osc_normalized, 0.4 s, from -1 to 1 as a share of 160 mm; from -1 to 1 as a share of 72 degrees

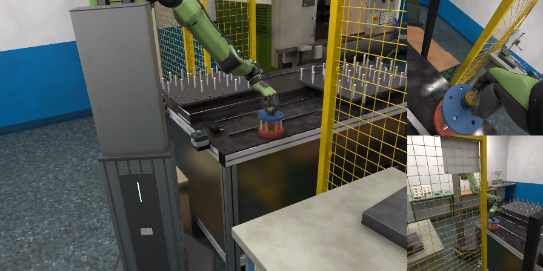R 303 -548 123, -7 -7 -100, -75 -65 9, 23, tips 9 29 123, 24 69 125, 6 65 124, -10 42 56. Base. Camera -1258 -328 747, 90 6 -43, 3 -100 -7

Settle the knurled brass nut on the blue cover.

[0.011, 0.007, -0.003, -0.004, 0.027, -0.250, 1.00, 0.004, 0.033, -0.010, -0.005, -0.028, -0.009, 0.001, -0.021, -0.006, 0.000, 0.007, -0.004, 0.000, 0.000, 0.000]
